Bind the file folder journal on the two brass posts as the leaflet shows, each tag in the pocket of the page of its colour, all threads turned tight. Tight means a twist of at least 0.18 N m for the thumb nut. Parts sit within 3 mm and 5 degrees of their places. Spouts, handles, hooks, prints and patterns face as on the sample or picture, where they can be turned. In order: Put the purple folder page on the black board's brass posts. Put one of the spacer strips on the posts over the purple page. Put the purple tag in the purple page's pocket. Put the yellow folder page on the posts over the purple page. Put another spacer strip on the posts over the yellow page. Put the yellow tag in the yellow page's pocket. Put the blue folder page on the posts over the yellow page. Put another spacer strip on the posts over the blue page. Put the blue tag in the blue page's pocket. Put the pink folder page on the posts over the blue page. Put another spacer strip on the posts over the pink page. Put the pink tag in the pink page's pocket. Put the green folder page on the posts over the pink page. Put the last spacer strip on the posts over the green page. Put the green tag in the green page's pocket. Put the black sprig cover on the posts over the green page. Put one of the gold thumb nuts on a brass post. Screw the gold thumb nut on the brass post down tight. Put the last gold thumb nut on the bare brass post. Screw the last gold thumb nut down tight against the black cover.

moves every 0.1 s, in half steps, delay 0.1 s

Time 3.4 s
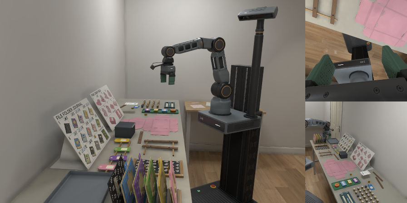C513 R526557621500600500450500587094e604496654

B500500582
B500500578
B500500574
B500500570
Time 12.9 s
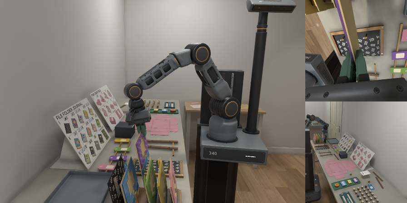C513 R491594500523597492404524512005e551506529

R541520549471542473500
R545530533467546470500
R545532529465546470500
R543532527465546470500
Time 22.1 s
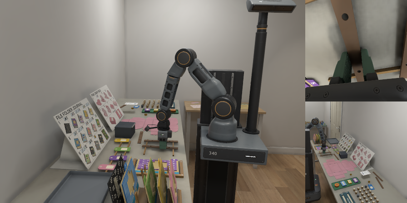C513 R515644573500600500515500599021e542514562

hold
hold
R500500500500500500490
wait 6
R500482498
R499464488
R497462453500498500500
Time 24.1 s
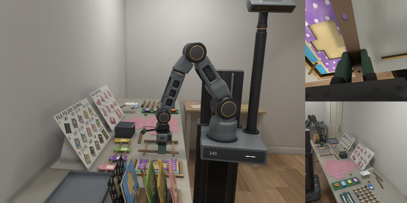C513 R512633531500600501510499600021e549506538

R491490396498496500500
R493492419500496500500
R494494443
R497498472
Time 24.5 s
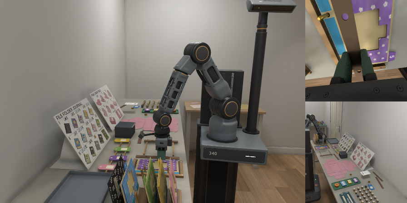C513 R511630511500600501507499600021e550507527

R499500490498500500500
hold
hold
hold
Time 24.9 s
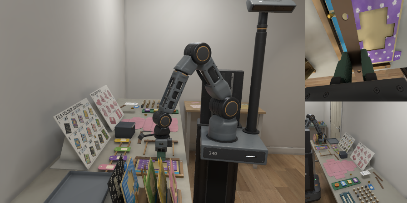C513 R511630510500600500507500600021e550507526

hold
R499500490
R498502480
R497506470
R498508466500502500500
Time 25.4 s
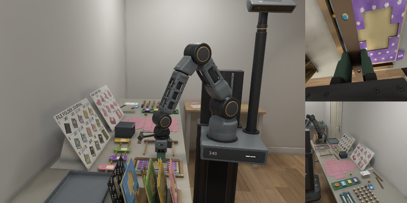C513 R510631506500600500507500600021e550508524

R499512476
R499516492
R500518500
R500518500
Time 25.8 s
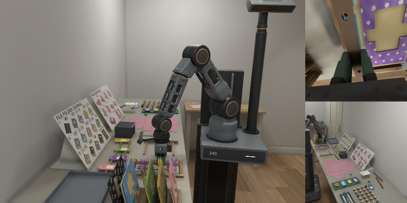C513 R510634503500600500508500600021e548510521

R500512500
hold
hold
hold
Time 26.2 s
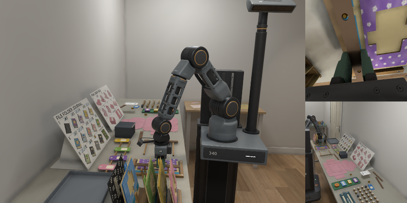C513 R510636503500600500508500600021e547511521

R500512500496500502500
R500524500492500501500
R500530500492500501500
R500530500492500501500
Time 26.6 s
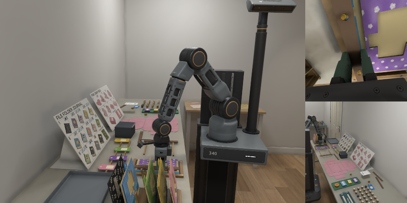C513 R510640503499600496508504600021e544514521

R500518500
R500506500498500500500
hold
hold
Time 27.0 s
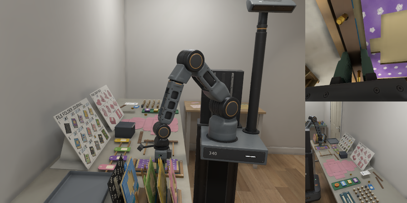C513 R510642503499600494508506599021e542515521

R500500500500500500510
R500500500500500500509
hold
hold
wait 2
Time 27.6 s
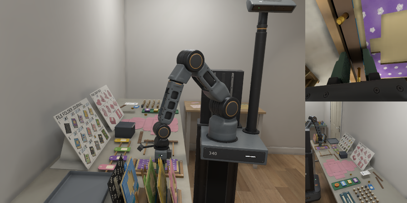C513 R510643503499600494508506599030e542515521

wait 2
R500482500
R498464502500500500531
R481448512500498500500
R459446526
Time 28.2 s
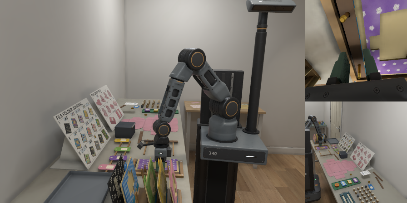C513 R510637503499600494508507600030e546511523

R435458539502496500500
R422476548504494498500
R416488553504494498500
R416494553504496500500
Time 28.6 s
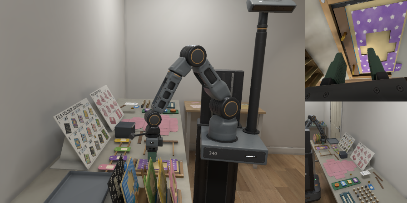C513 R495629512500600495504505600053e543512530

R416498555504496500500
R416500553504494500500
R414504553
R416506553502496500500
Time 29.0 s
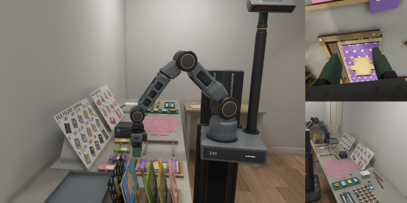C513 R477629524500600497500503600061e534519535

R418510554504494500500
R422512548
R440512538502496502500
R459508526
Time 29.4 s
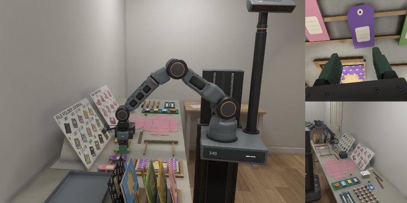C513 R460631534500600499497501600061e525529539

R481502512502498500500
R494500503502500500500
hold
hold
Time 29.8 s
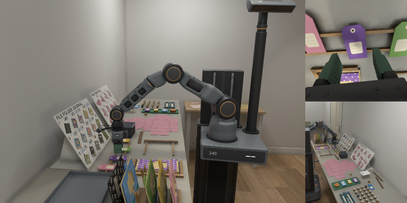C513 R456632537500600500496500600061e524531540

R500512498500502500500
R500526498
R500540498500504500500
R500544500
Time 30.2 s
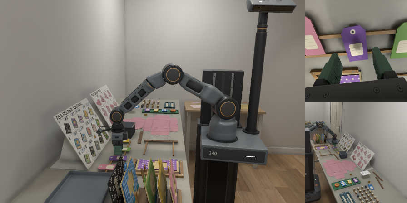C513 R456636537500600500497500600061e522534540

R500540500
R500528500
R500514500
hold
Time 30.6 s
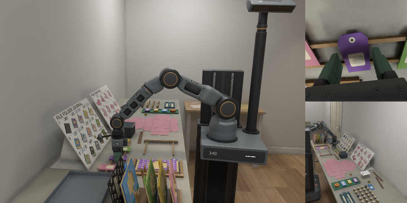C513 R456643537500600500499500600061e520538540

hold
R500500500500500500480
hold
hold
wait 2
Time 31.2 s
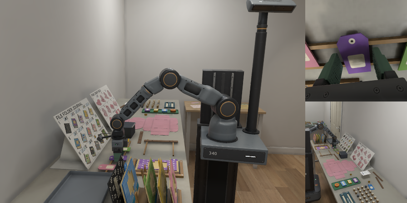C513 R456643537500600500499500600059e520538540

hold
hold
hold
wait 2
R502480498
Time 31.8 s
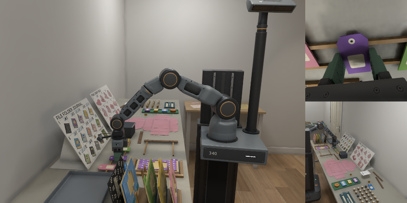C513 R456643537500600500499500600049e520538540

R513462495
R548466485500502500500
R583482475500504500500
R604492467500506500500
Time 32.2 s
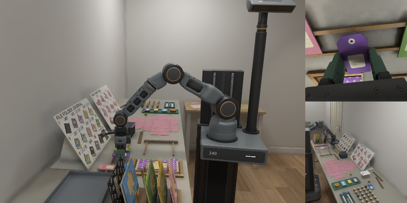C513 R465637534499600500500500600049e526528538

R608496467500506500500
R610500468500504498500
R608500465500504498500
R606498465500506500500
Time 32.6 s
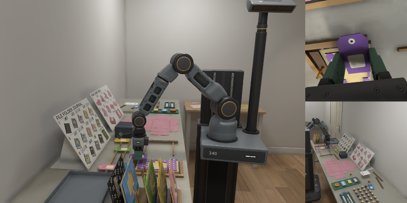C513 R489637527499600500504500600049e536517534

R602498469
R581500476500504498500
R556500484
R527500491
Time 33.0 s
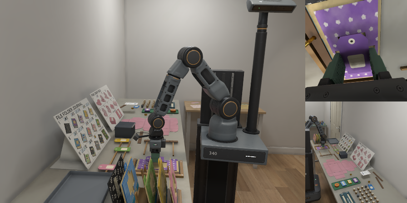C513 R506637521500600501507499600049e544511531

hold
hold
hold
hold
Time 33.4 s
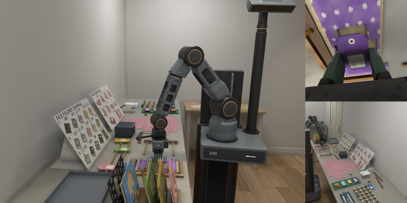C513 R507637521500600500507500600049e544511531

hold
R500514500
R500528500
R498532502
R500524502
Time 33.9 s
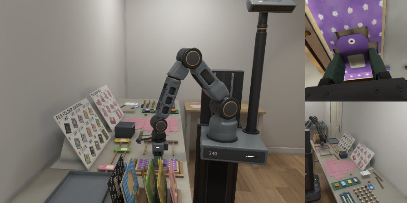C513 R507641521500600500507499600049e540514530

R500514500
hold
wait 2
R500498500500500500511
hold
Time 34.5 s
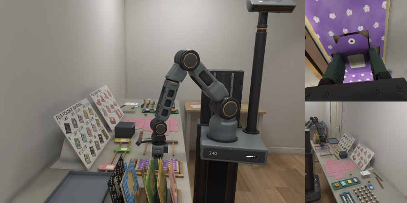C513 R507643521500600500507500600049e539515529

hold
hold
hold
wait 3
R500482500
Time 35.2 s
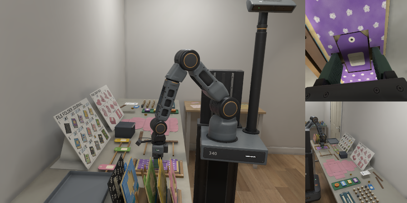C513 R507643521500600500507500600060e539515529

R500460498500498500464
R501432486498490500500
R501414472496480498500
R499408452496466496500
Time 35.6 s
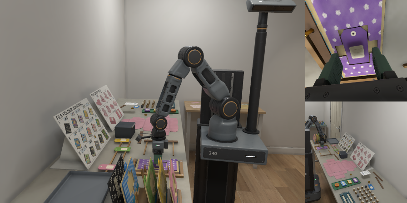C513 R507632519500600500502500600060e549507531

R499414438494454495500
R498426425493444493500
R499434419493440493500
R499446415493438493500
